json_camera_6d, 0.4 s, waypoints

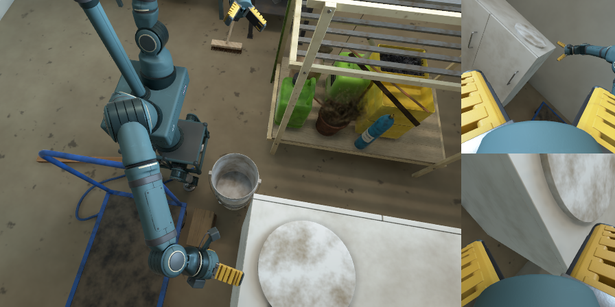R -11 316 712, 68 37 63, 63 14 -76, 87. L 53 -414 830, 23 94 -24, -87 8 -49, 87. Camera 1922, 0 -37 -93
{"right": {"position": [-0.011, 0.316, 0.712], "rotation": [0.368, -0.919, 0.138, 0.632, 0.138, -0.763], "gripper": 0.087}, "left": {"position": [0.053, -0.414, 0.830], "rotation": [0.446, -0.320, -0.836, -0.866, 0.083, -0.493], "gripper": 0.087}}

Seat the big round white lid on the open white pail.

{"right": {"position": [0.053, 0.297, 0.726], "rotation": [0.174, -0.916, 0.362, 0.774, -0.101, -0.626], "gripper": 0.087}, "left": {"position": [0.052, -0.415, 0.830], "rotation": [0.445, -0.320, -0.836, -0.866, 0.082, -0.493], "gripper": 0.087}}
